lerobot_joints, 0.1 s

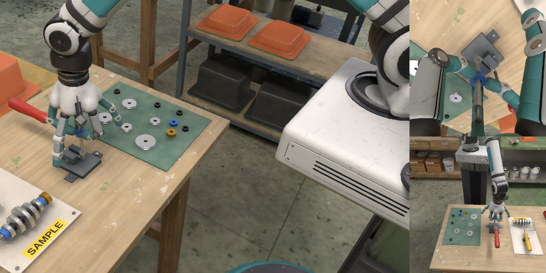R joints -27 51 88 0 41 27, 589 273 99, 0 0 -100, 100 0 0, 19, tips 0 -17 132, 89 -29 145, 10 15 132, -11 14 132, -89 -29 145. Torso joints 815. Base. Camera 27 708 709, 37 -66 -65, -81 -57 12
{"j1.pos": -27.2, "j2.pos": 50.8, "j3.pos": 88.2, "j4.pos": 0.0, "j5.pos": 41.1, "j6.pos": 27.1, "grip.pos": 12, "thumb_x.pos": 0.0, "thumb_y.pos": -17.2, "thumb_z.pos": 131.8, "index_x.pos": 89.0, "index_y.pos": -29.1, "index_z.pos": 145.0, "middle_x.pos": 10.3, "middle_y.pos": 14.5, "middle_z.pos": 132.0, "ring_x.pos": -10.6, "ring_y.pos": 14.4, "ring_z.pos": 132.3, "little_x.pos": -89.4, "little_y.pos": -29.4, "little_z.pos": 144.5, "t1.pos": 815.2, "forward.pos": 0.0, "left.pos": 0.0, "turn_left.pos": 0.0}

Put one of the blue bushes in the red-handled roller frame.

{"j1.pos": -27.2, "j2.pos": 52.9, "j3.pos": 87.8, "j4.pos": 0.0, "j5.pos": 39.3, "j6.pos": 27.1, "grip.pos": 3, "thumb_x.pos": 0.0, "thumb_y.pos": -13.3, "thumb_z.pos": 128.6, "index_x.pos": 89.5, "index_y.pos": -29.2, "index_z.pos": 145.1, "middle_x.pos": 8.2, "middle_y.pos": 11.1, "middle_z.pos": 129.4, "ring_x.pos": -9.0, "ring_y.pos": 11.8, "ring_z.pos": 129.9, "little_x.pos": -90.1, "little_y.pos": -29.6, "little_z.pos": 144.8, "t1.pos": 815.2, "forward.pos": -0.2, "left.pos": 0.0, "turn_left.pos": 0.0}
